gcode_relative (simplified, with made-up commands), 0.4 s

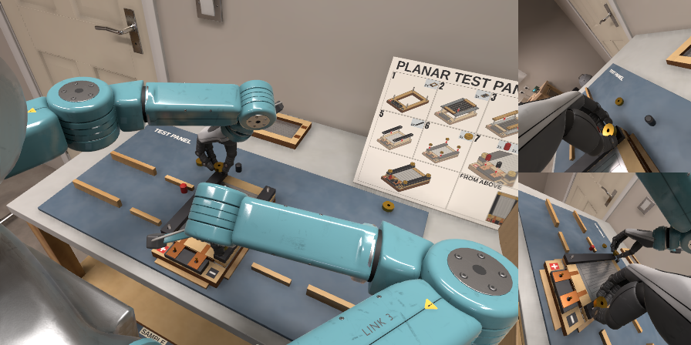R 388 -65 81, 0 0 -100, 88 47 0, 17, tips 16 32 123, 24 63 125, 6 64 124. L 572 56 76, 0 0 -100, 0 -100 0, 17, tips 15 -31 124, 23 -64 125, 6 -62 125. Base. Camera 64 -313 614, 66 35 -67, 47 -88 0

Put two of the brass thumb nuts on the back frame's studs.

T1 G91 G1 X0.0 Y-0.8 Z-1.1 A-0.4 B0.2 C38.5 S2.0
T2 G91 G1 X0.0 Y0.0 Z-5.6 A0.0 B0.0 C-4.5 S1.6
